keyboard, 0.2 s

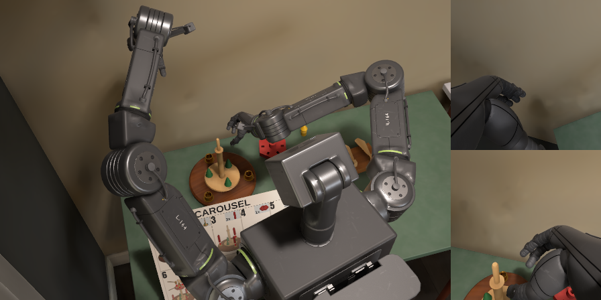R -54 1193 930, -55 83 -6, -9 1 100, 36, tips 12 13 105, 19 67 106, 5 56 102, -8 34 55, -18 33 50. L -220 852 896, 0 100 0, 48 0 -88, 81, tips 13 10 103, 18 -89 104, 3 -90 105, -11 -90 102, -24 -88 86. Base. Camera 1439, -5 80 59, 100 6 0

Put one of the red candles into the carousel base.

R> z20 thumb 0 -15 -2 index -3 13 -2 middle 1 -10 -29
